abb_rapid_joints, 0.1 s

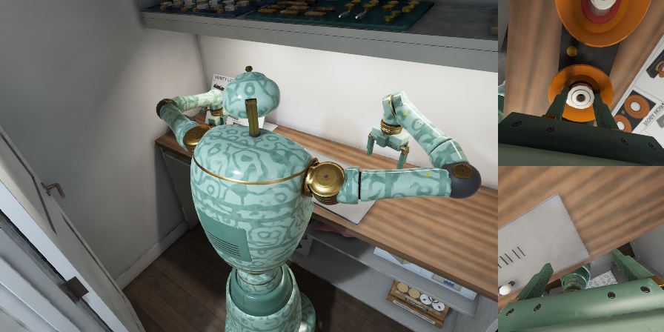R joints 127 74 -97 124 -118 129 -152, 370 -335 1087, -2 0 -100, -39 -92 1, 110. L joints 112 72 -118 85 123 -90 130, 475 503 912, -1 -1 -100, 100 6 -1, 45. Torso joints 299. Base. Camera -541 -443 1772, 62 48 -63, 54 -83 -10
T_ROB_R: MoveAbsJ [126.7,74.4,-97.2,123.9,-118.2,129.0,-152.4], vmax, fine, tool0;
T_ROB_R: g_MoveTo 110.0;
T_ROB_L: MoveAbsJ [112.0,71.9,-118.1,84.5,123.0,-89.7,130.4], vmax, fine, tool0;
T_ROB_L: g_MoveTo 45.1;
Set_torso [298.7];
Set_base [0.0,0.0,0.0];

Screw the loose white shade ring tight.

T_ROB_R: MoveAbsJ [127.0,74.4,-97.1,123.9,-118.2,129.4,-152.5], vmax, fine, tool0;
T_ROB_L: MoveAbsJ [110.3,72.5,-115.3,84.9,122.3,-90.5,103.1], vmax, fine, tool0;
T_ROB_L: g_MoveTo 37.1;
Set_torso [297.0];
Set_base [0.1,0.2,0.0];
